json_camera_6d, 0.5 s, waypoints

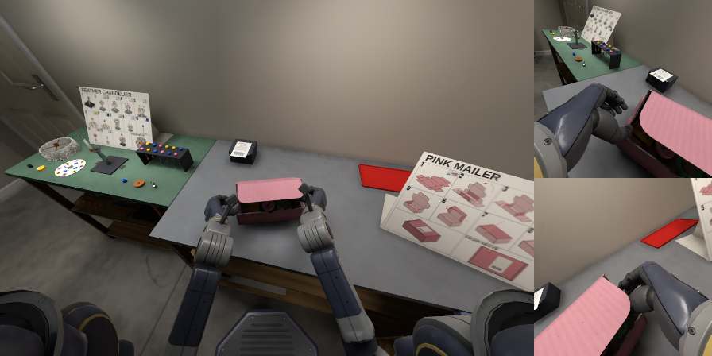R 121 52 638, -42 -13 90, 86 -37 34, 0, tips 14 39 124, 22 55 125, 4 52 125, -12 48 120, -27 51 109. L -117 90 609, 40 0 92, 82 45 -36, 30, tips 15 -24 124, 21 -70 125, 4 -69 125, -12 -69 121, -27 -72 109. Base. Head 0 47. Camera 1423, 0 -68 -73
{"right": {"position": [0.121, 0.052, 0.638], "rotation": [-0.292, -0.919, -0.264, 0.862, -0.373, 0.345], "gripper": 0.000, "thumb": [0.014, 0.039, 0.124], "index": [0.022, 0.055, 0.125], "middle": [0.004, 0.052, 0.125], "ring": [-0.012, 0.048, 0.120], "little": [-0.027, 0.051, 0.109]}, "left": {"position": [-0.117, 0.090, 0.609], "rotation": [0.412, -0.894, -0.178, 0.819, 0.448, -0.359], "gripper": 0.030, "thumb": [0.015, -0.024, 0.124], "index": [0.021, -0.070, 0.125], "middle": [0.004, -0.069, 0.125], "ring": [-0.012, -0.069, 0.121], "little": [-0.027, -0.072, 0.109]}, "base": [0.000, 0.000, 0.000], "head": [-0.001, 0.820]}

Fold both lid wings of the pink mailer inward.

{"right": {"position": [0.121, 0.053, 0.640], "rotation": [-0.294, -0.920, -0.259, 0.860, -0.373, 0.347], "gripper": 0.000, "thumb": [0.015, 0.056, 0.117], "index": [0.020, 0.042, 0.120], "middle": [0.004, 0.048, 0.123], "ring": [-0.012, 0.048, 0.120], "little": [-0.027, 0.051, 0.109]}, "left": {"position": [-0.136, 0.069, 0.598], "rotation": [0.827, -0.562, 0.010, 0.493, 0.715, -0.495], "gripper": 0.030, "thumb": [0.014, -0.024, 0.125], "index": [0.021, -0.070, 0.125], "middle": [0.004, -0.069, 0.125], "ring": [-0.012, -0.069, 0.121], "little": [-0.027, -0.072, 0.109]}, "base": [0.000, 0.000, 0.000], "head": [-0.001, 0.820]}
